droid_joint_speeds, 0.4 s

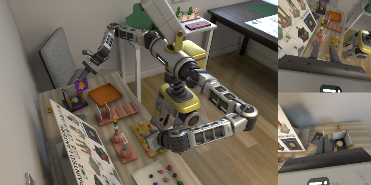R joints 87 65 -88 126 -139 60 65, 519 -217 234, 81 13 -57, 16 -99 0, 2. L joints 21 94 -19 97 -33 78 -80, 379 341 262, 13 -80 -58, -99 -16 0, 32. Torso joints 469. Base. Camera 678 885 1003, -34 -69 -64, -89 45 -1

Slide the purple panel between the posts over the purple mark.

[-0.05, -0.01, -0.01, 0.00, -0.08, 0.01, 0.06, 1.00, 0.00, 0.00, 0.00, 0.00, 0.00, 0.00, 0.00, 0.71, -0.001, 0.000, 0.000, 0.000]
